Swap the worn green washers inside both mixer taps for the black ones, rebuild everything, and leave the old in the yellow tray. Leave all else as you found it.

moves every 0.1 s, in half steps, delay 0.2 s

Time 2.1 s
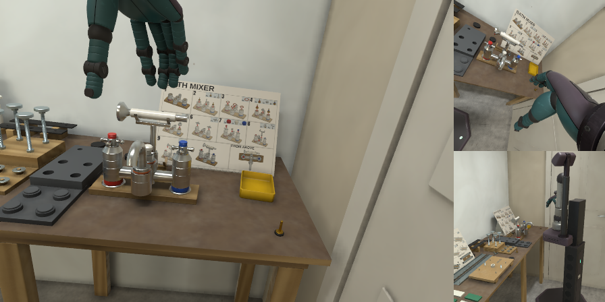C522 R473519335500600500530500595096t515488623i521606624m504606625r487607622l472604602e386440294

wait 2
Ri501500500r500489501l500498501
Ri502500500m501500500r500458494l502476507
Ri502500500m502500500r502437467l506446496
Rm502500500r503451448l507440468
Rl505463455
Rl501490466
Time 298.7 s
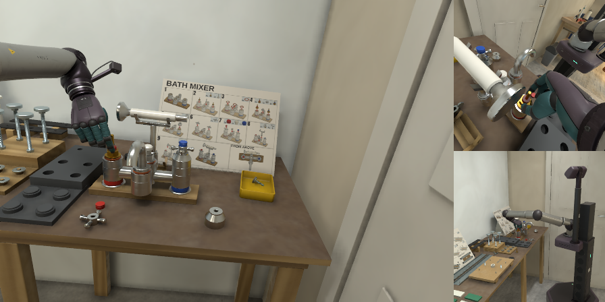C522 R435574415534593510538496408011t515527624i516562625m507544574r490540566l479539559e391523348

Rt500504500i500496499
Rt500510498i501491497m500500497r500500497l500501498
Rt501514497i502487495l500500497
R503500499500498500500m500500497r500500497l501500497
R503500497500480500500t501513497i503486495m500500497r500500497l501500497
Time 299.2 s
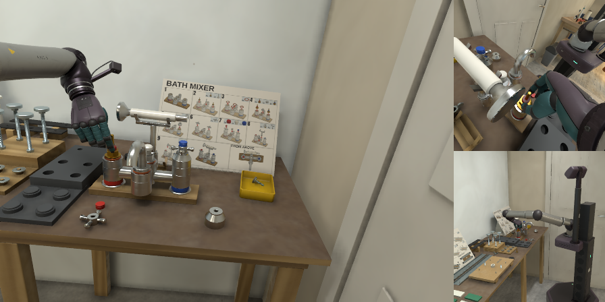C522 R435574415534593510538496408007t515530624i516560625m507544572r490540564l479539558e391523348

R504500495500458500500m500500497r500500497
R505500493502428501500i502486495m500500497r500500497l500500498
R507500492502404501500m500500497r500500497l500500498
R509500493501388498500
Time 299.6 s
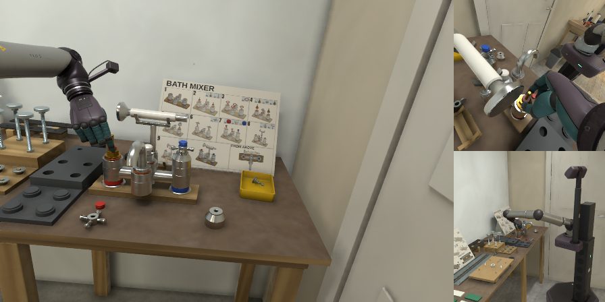C522 R435574415532593516553496415006t516531624i516561625m507544569r490540560l479539554e386519343

R511500493501380498500m500500497r500501498l500501498
R511500493499378497500
R512500496501376498500m500500497l500501499
R512500496501378498500m500501498r499501499l500501499
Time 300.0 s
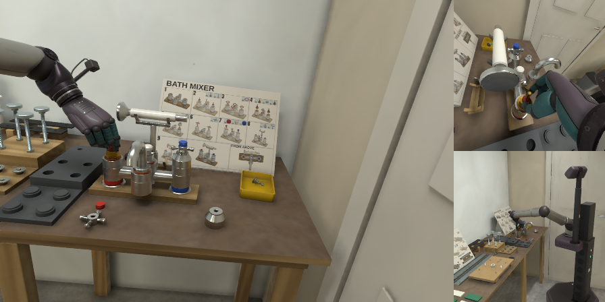C522 R436574415516593532592497461006t515531624i515560625m507544565r491541558l479540552e377506325

R511500498501378498500t501508498i502490497m500501498
R511502500501378498500t500507498i501492498r499501499l500501499
R510504501500382500500t499509497i501491497r500501499
R508502503502398501500t499511497i502490497r500502499
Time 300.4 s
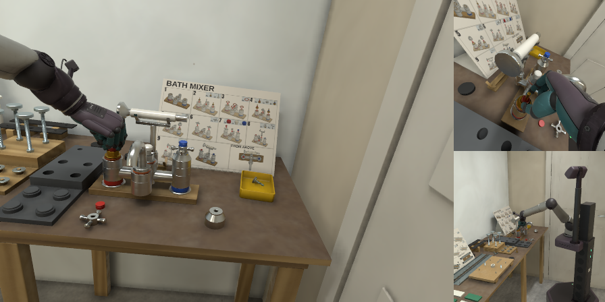C522 R437574415494594535597497526008t517529624i516559625m507545563r490542557l478541551e387488313

R504500501503420499500t498514496i502490496
R502500501503440499500t498515496i502488496e627456501
R502502501503450499500
R502502501500452500500
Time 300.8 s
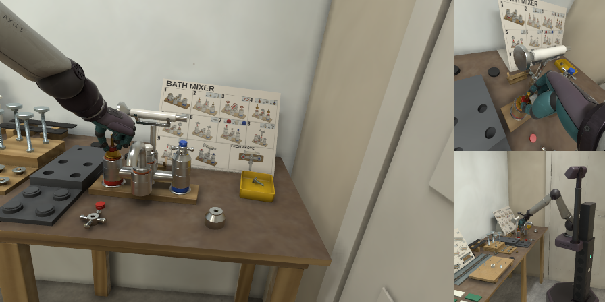C522 R437574415478593528573496568008t517530624i516559625m507545563r490543556l478542551e411475312

R504502501500454500500e632482504
R504502501499456502500
R504502501499456502500e628500503
R504500501499462502500
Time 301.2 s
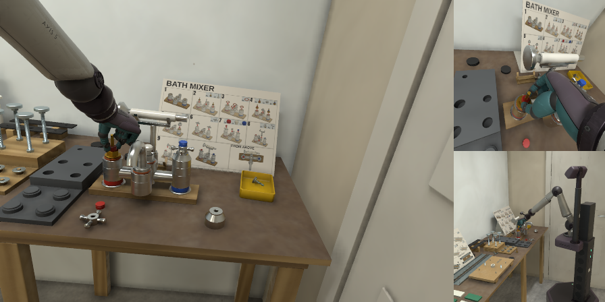C522 R437574416472594522554496584007t517530624i516560625m507545563r490543556l478542551e430471312

R502500501499474502500
hold
hold
hold
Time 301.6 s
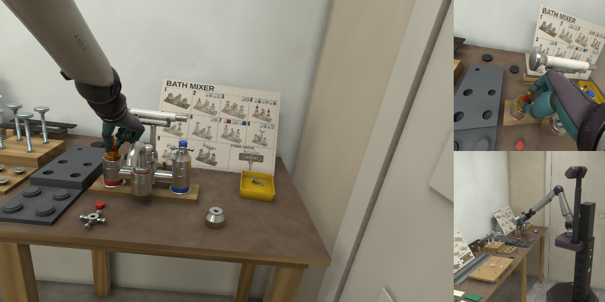C522 R437574416469594517539496592007t517530624i516560625m507545563r490543556l478542551e444472312

Rt497511497i502488496
Rt497509498i502490497
Rt498505498i501494498
R501500496500504500500t500501500i500499500
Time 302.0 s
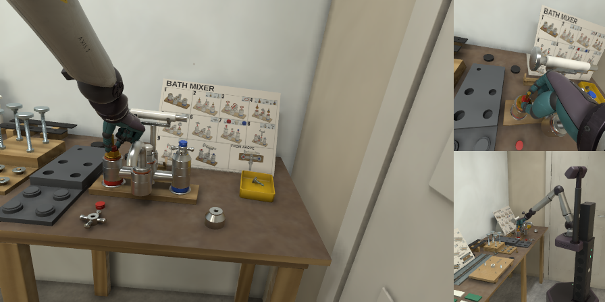C522 R437574416468593517539496592007t516530624i516560625m507545563r490543556l478542551e444472312

R501500496500508500500t501498500i500502500
R501500496500510500500t500497500i499504500
R501500498500512500500t500495500i500507500m500500502r500499501l500499501
R501500498500516500500t499494500i499508500r500500503
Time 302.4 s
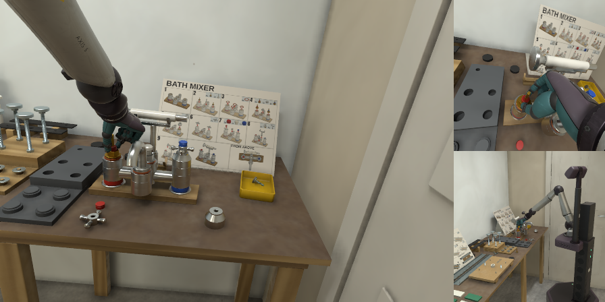C522 R437574416469593518541497591010t517528624i516562625m507545563r490543556l478542551e442471312

R499500497500522500500t498495500m500499507r500499505l500499504
R499498496502530501500t499498500i500501500m499500506r500497505
R498498495502538501500t499502500i500499500m499500506r500498505l501499506e390506499
R498496495500542500500m500500502r500499504
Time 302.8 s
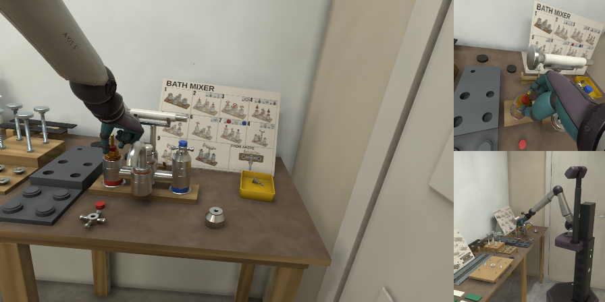C522 R437575416471593520551497586019t515523624i515570625m507544569r490541561l478540554e433471313

R498498495501548498500m500500502l501499504e363524498
R498496495501554498500m500500502r500500502
R498496495501560498500e351548496
R498494495501564498500m500500502r500500501
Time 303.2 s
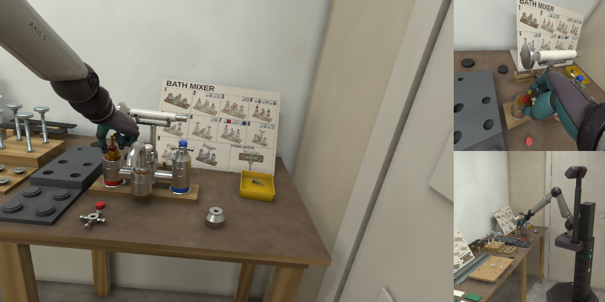C522 R437575415476593527570497572017t515525624i515569625m506544572r490540565l479539559e414474313

R498494495501580498500
R493496495501600498500e339608511
R489496496501618498500m500500501
R486496497501628498500
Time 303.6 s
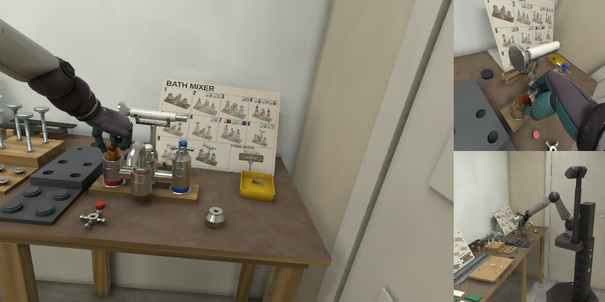C522 R437575415489593534592497539016t515525624i515569625m506544573r490540566l479539560e390485312

R488498498501630498500
R487500500501632498500
R489504500498632499500
R491506501497632501500
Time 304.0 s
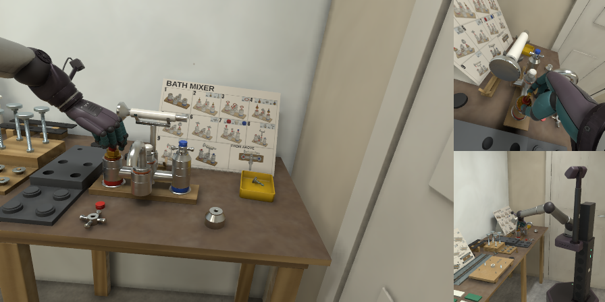C522 R436573415513593534596497471016t515525624i515569625m506544574r490540566l479539560e375505321

R493506502497624501500
R495504502497610501500
R498504499497582501500
R503502499497548503500
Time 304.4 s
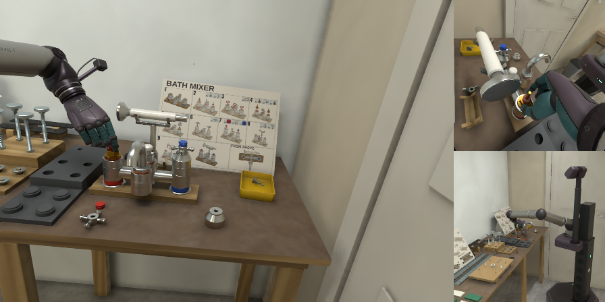C522 R435574416533593519557497418016t515525624i515569625m506544574r490540566l479539560e383520341

hold
hold
R503502497
hold
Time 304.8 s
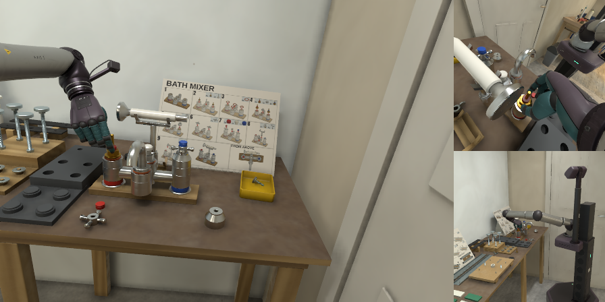C522 R435574415535593511539496408016t515525624i515569625m506544574r490540566l479539560e390523347

hold
hold
Rt500504500i500495500
hold
Rt500504500i500495500
